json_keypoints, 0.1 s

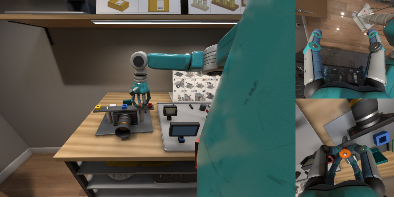R 401 -409 119, -1 1 -100, 86 -52 -1, 21, tips 0 -17 122, 18 0 123, 0 17 122, -16 0 122. L 324 425 627, 0 0 -100, 0 -100 0, 126, tips 0 73 123, 73 0 123, 0 -73 123, -73 0 123. Base. Head -55 28. Camera 128 -75 385, 51 -72 -47, -82 -57 0
{"right": {"points": [402.2, -409.8, 238.6, 384.0, -398.0, 118.8, 419.0, -419.1, 118.4], "thumb": [0.0, -17.2, 122.0], "index": [18.1, 0.0, 122.6], "middle": [0.0, 17.1, 121.8], "ring": [-16.0, 0.0, 122.1]}, "left": {"points": [324.1, 424.8, 746.9, 324.1, 351.6, 627.0, 324.0, 497.7, 626.8], "thumb": [0.0, 72.7, 123.1], "index": [72.8, 0.0, 123.1], "middle": [0.0, -72.8, 123.1], "ring": [-72.8, 0.0, 123.1]}, "base": [0.0, 0.0, 0.000], "head": [-0.960, 0.490]}

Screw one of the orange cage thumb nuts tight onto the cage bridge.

{"right": {"points": [402.5, -410.0, 239.5, 394.0, -398.6, 119.6, 410.4, -418.7, 119.4], "thumb": [0.0, -5.2, 115.5], "index": [-2.0, 0.0, 111.1], "middle": [0.0, -0.4, 112.3], "ring": [2.0, 0.0, 111.6]}, "left": {"points": [323.8, 424.7, 746.9, 324.0, 351.5, 627.0, 323.9, 497.6, 626.9]}, "base": [0.2, -0.1, 0.000]}
